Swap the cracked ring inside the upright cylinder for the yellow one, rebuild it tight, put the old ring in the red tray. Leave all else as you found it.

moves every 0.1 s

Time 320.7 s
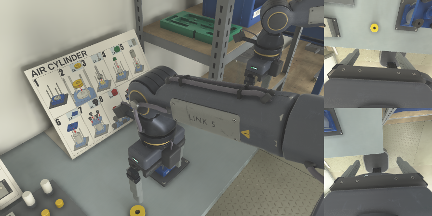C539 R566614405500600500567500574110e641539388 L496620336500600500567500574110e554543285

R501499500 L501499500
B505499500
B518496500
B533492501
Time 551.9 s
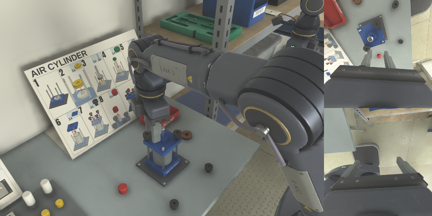C539 R602614434500600500567500575110e672541403 L493622371500600500548500413036e536546310

L518515464500444500500
L518522465500441500500
L516527468500440500500
L514531472500441499500
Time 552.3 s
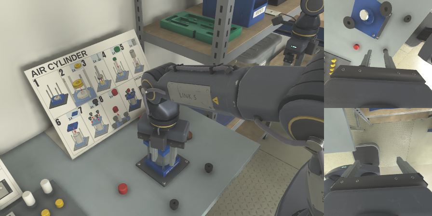C539 R602614434500600500567500575110e672541403 L500633357500600500598501480036e544542302

L513534474500440499500
L512535476500442500500
L512534478500445500500
L510527483500455500500
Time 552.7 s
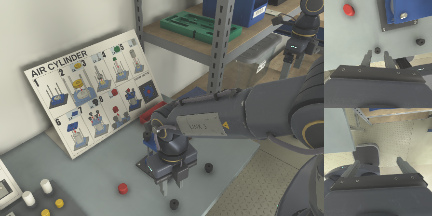C539 R602614434500600500567500575110e672541403 L505647348500600500582500558036e546541301

L507519488500468500500
L504510493500482500500
hold
hold
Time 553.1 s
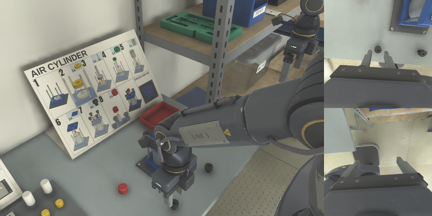C539 R602614434500600500567500575110e672541403 L506651346500600500567500574036e546541301

hold
hold
L501508499
L501516499
L501520499
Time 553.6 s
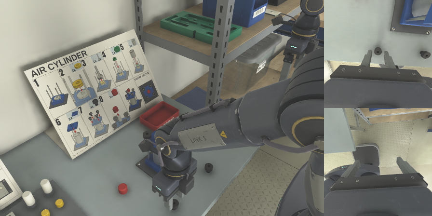C539 R602614434500600500567500575110e672541403 L506656345500600500567500574036e544542303

L500517499
L501510499
hold
hold
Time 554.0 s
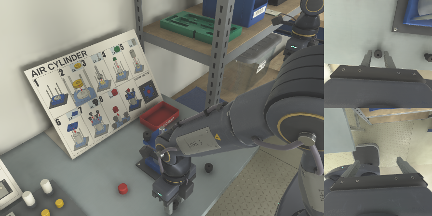C539 R602614434500600500567500575110e672541403 L506660345500600500567500574036e541543306

L500499500500500500464
hold
hold
hold
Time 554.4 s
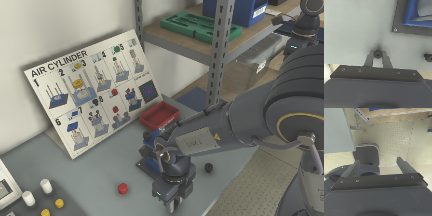C539 R602614434500600500567500575110e672541403 L506660345500600500567500574024e541543306

hold
hold
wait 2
L501489499
L501479500500497500500
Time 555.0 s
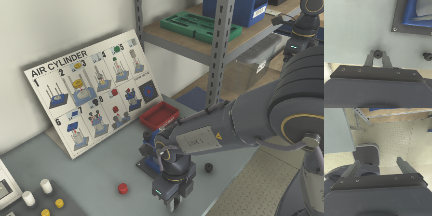C539 R601614434500600500567500575110e672541403 L506657345500600500567500575023e542543305

L500470505500484500500
L498466510500468500500
L496468515500454500500
L495471517500445500500
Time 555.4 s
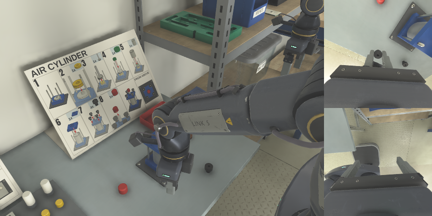C539 R602614434500600500567500575110e672541403 L504644350500600500521500598023e547541302

L496474517500444500500
L496473518500442500500
L496474518500442500500
L496474518501441500500
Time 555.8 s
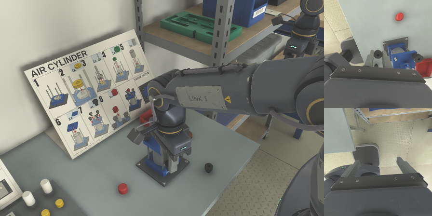C539 R602614434500600500567500575110e672541403 L502633358500600500440500580023e549540305

L496477518501443500500
L495479520500443500500
L494485524500444500500
L494492524500449500500
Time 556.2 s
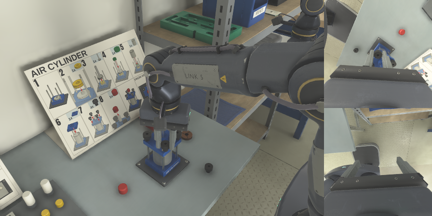C539 R602614434500600500567500575110e672541403 L500625367500600500401500512023e550540312

L496501518500462500500
L498507511500477501500
L499507505501489501500
hold
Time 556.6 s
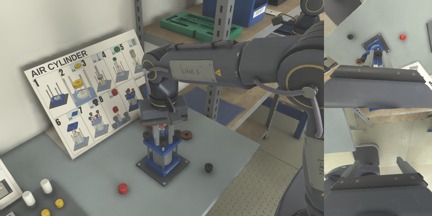C539 R602614434500600500567500575110e672541403 L499628372500600500402500481023e549541318

hold
hold
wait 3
L500503499
L500507499
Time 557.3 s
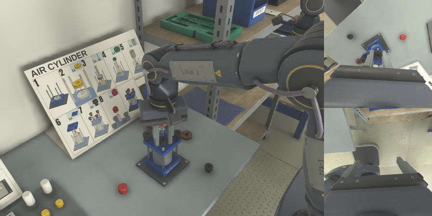C539 R602614434500600500567500575110e672541403 L499628372500600501402500481023e549541318

L501509499
L501508499
hold
hold
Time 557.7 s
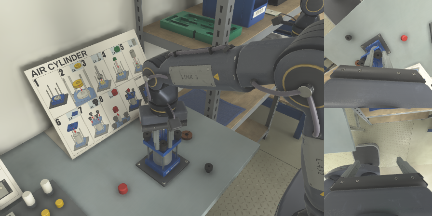C539 R602614434500600500567500575110e672541403 L499631372500600500402500481023e548541319

hold
L500500500500525500500
L500500500500550500500
L501500500500560500500
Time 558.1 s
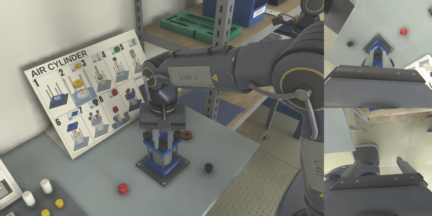C539 R602614434500600500567500575110e672541403 L499631372500600500401500515023e547541318

L501500500500562500500
L501500500500562500500
L501500500500561500500
L501500499500562500500
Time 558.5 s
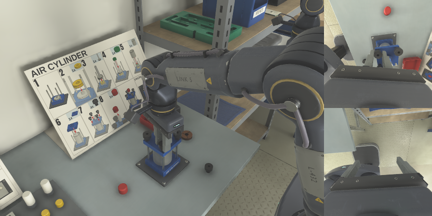C539 R602614434500600500567500575110e672541403 L499631372500600500451500587023e544542315

L501500499500561501500
L501500499500561501500
L502500499500561500500
L502500499500561500500
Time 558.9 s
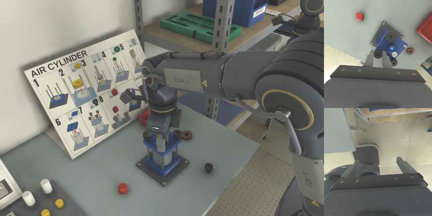C539 R602614434500600500567500575110e672541403 L499631372500600500536500593023e541543313

L502500499500562500500
L501500499500563500500
L501500498500561500500
L501500498500562500500
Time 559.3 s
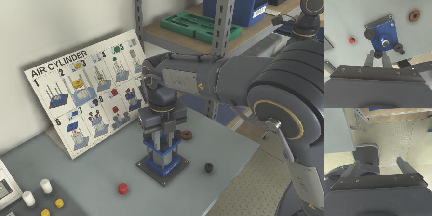C539 R602614434500600500567500575110e672541403 L499631372500600500596500528023e539545310

L501500498500561500500
L501500498500563500500
L501500498500562500500
L500500498500562500500
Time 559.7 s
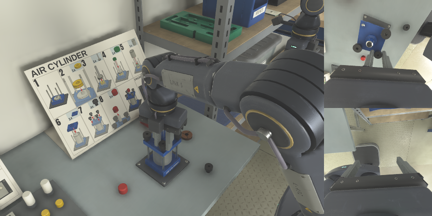C539 R602614434500600500567500575110e672541403 L499631372500600500582500443023e536546308

L500500498500562500500
L500500498500561501500
L500500499500561501500
L500500499500561500500
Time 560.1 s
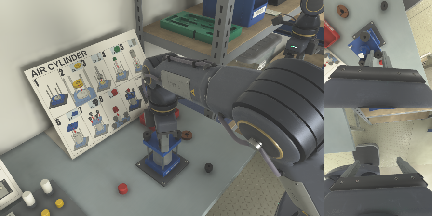C539 R602614434500600500567500575110e672541403 L499631372500600500507500400023e533548306

L500500499500558500515
L500500499500537500507
L500500499500514500500
hold
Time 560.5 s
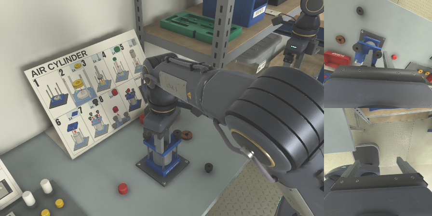C539 R602614434500600500567500575110e672541403 L499632372500600500453500412037e532549305

L501499500500496500500
L501499500500475500500
L501499499500452500500
L501499499500440500500
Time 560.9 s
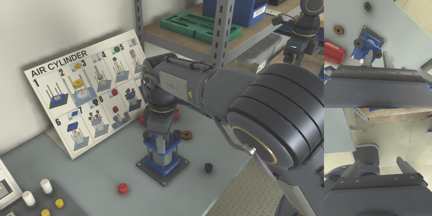C539 R602614434500600500567500575110e672541403 L499632372500600500486500401030e533548306

L501499499500438500500
L500499500500439500500
L500499500500438500500
L501500500500438500500
